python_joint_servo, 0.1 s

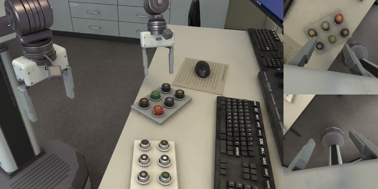R joints 118 16 -111 97 -74 25 169, 513 -86 178, 0 0 -100, 0 -100 0, 104. L joints 87 57 -80 95 -74 2 83, 576 295 111, 29 -28 -91, -71 -70 -1, 76. Torso joints 687. Camera 1004 -356 579, -50 64 -59, 79 61 0
right.servo_j([2.052, 0.284, -1.940, 1.690, -1.291, 0.429, 2.950])
right.gripper.move(0.104)
left.servo_j([1.519, 0.992, -1.397, 1.658, -1.286, 0.027, 1.447])
left.gripper.move(0.076)
torso.move(0.687)

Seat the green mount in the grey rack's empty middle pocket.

right.servo_j([2.049, 0.284, -1.941, 1.690, -1.290, 0.425, 2.951])
left.servo_j([1.521, 1.002, -1.400, 1.662, -1.280, 0.031, 1.447])
left.gripper.move(0.090)
torso.move(0.688)
